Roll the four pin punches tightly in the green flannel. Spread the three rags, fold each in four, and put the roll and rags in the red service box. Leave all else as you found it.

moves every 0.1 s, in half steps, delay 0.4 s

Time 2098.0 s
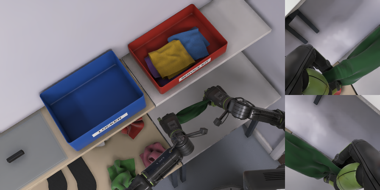C567 R531925413475595518442470576001t515535625i522551626m502551627r488547622l473549609e624925382 L492924388489596525537527411000t517468623i521453625m505453625r488453622l473416610e452884299

R504446489509498505500 L502446488507500504500
R505446491507498504500 L503446490507500504500
R504444493507500504500 L502446492507500504500e501472503
R505446496505500503500 L505446496504502505500e500470504
R504444497505500503500e484474521 L502444497505500503500e500472504
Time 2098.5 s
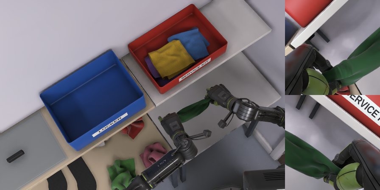C567 R533910410470592525442461572001t515535625i522552626m502551627r488547622l473549609e622921385 L493908385484593532536536414000t517468623i521453625m505453625r488453622l473416610e451879298

R504446497505500503500e485472519 L504444497505500503500e501474503
R504442497507500504500 L504442497507500504500e503470504
R504448497505500503500 L504448497505500503500
R504444497507500504500 L504444497505500503500
R504446497505500503500 L502446497505500503500
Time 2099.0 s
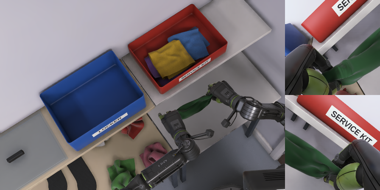C567 R533897409467590529443456569001t515535625i522552626m502551627r488547622l473549609e618916390 L494896384481591537534541416000t517468623i521452625m505453625r488453622l473416610e451872298

R505444498505500503500 L502442497507500504500
R504444500505500503500 L505444498505500503500
R505446503505500503500 L506446501505500503500
R509448505504500505500 L507448504e509468508
R509446508 L508446507503500502500
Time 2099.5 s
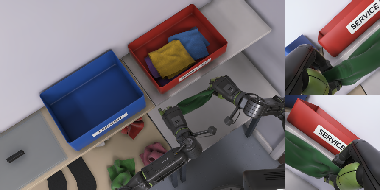C567 R534883409464587534444450566001t515536625i522552626m502552627r488547622l473549609e613908394 L495881384479588542533547418000t517468623i521452625m505453625r488453622l473416610e452865300

R510446510503500502500 L509446509
R510446510 L509446509503500502500
R510450510503500502500 L509448509
R510448510 L509448509502500501500
R510448510503500502500 L510448510503502502500
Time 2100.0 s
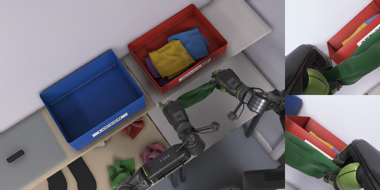C567 R535867411461584538446446565001t515536625i522552626m502552627r488547622l473549609e608899398 L496866386476586546532551420000t517468623i521452625m505453625r488453622l473416610e454857302

R510448510 L509448509
R508458507 L508458507502500501500
R507468504502500501500 L505468503
L502482501502500501500
R501492498 L499492497
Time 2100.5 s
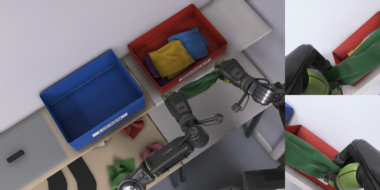C567 R537854415460583540446444563001t515536625i522552626m502552627r488547622l473549609e606890401 L498852390475584548531554421000t517468623i521452625m505453625r488453622l473416610e458850306

hold
hold
hold
R503498502 L501496503
R506498510 L503498511
